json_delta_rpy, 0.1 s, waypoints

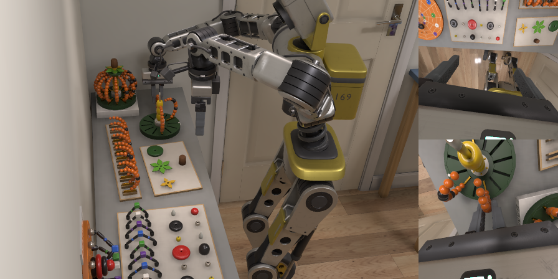R 479 -367 78, 0 14 -99, 99 16 2, 14. L 336 225 408, 0 0 -100, 0 -100 0, 110. Base. Camera 373 1330 1160, -5 -80 -60, -100 2 5

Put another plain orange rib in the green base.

{"right": {"position": {"x": -0.1, "y": -0.1, "z": 0.4}, "rotation": {"roll": -0.1, "pitch": 0.3, "yaw": -0.2}, "grip": 0.21}, "left": {"position": {"x": 0.7, "y": -0.9, "z": 0.1}}, "base": {"forward": 0.0, "left": -0.1, "turn_left": -0.1}}
